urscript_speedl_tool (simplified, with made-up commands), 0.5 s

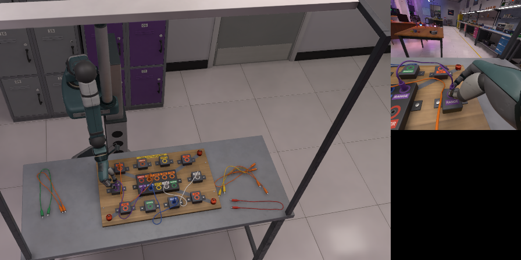R -214 1778 1088, 54 82 -17, -27 -2 -96, 0, tips 14 36 124, 16 57 125, 7 45 63. Base. Camera 1846, 8 77 63, 100 -10 0

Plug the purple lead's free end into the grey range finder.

speedl(in_tool([-0.003, 0.000, 0.006, 0.00, 0.00, 0.00]), a=5)
rq_move(255)
set_thumb([0.000, 0.003, -0.002])
set_index([0.001, -0.001, -0.002])
set_middle([0.000, 0.000, 0.000])
set_base([0.000, 0.000, 0.000])
